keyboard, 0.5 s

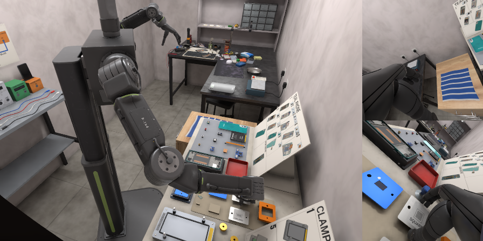R 247 721 526, 0 100 1, 32 -1 95, 52, tips 12 7 104, 20 72 105, 5 72 105, -9 34 54, -18 33 48. L -56 346 1313, 0 100 0, -98 0 -20, 81, tips 13 10 103, 18 -89 104, 3 -90 105, -11 -90 102, -24 -88 86. Base. Camera 742, 1 57 82, 100 -1 0

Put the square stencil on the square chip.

R> r17 x3
